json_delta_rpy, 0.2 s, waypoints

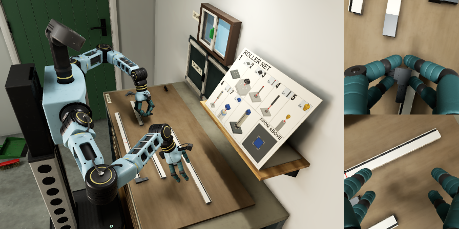R 459 -366 102, 42 -21 -88, -43 -90 0, 80, tips 19 -48 131, 19 48 131, -19 48 131, -19 -48 131. L 420 95 81, 7 -33 -94, -98 -20 0, 1, tips 18 10 128, 19 -7 127, -19 -19 131, -19 18 131. Base. Camera 122 -1026 937, 30 74 -60, 94 -34 6

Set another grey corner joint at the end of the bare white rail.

{"right": {"position": {"x": -0.9, "y": 0.1, "z": 0.8}, "thumb": {"thumb_x": 0.0, "thumb_y": -0.2, "thumb_z": -0.2}, "index": {"index_x": 0.0, "index_y": 0.3, "index_z": -0.2}, "middle": {"middle_x": 0.0, "middle_y": 0.1, "middle_z": -0.2}, "ring": {"ring_x": 0.0, "ring_y": 0.4, "ring_z": -0.3}}, "left": {"position": {"x": -28.8, "y": -69.7, "z": -2.5}, "rotation": {"roll": -0.5, "pitch": 0.1, "yaw": -14.2}, "thumb": {"thumb_x": 0.0, "thumb_y": 0.1, "thumb_z": 0.0}, "index": {"index_x": 0.0, "index_y": 0.3, "index_z": -0.1}, "middle": {"middle_x": 0.0, "middle_y": 13.4, "middle_z": -4.5}, "ring": {"ring_x": 0.0, "ring_y": -12.2, "ring_z": -4.4}}, "base": {"forward": 0.0, "left": 0.2, "turn_left": 0.0}}
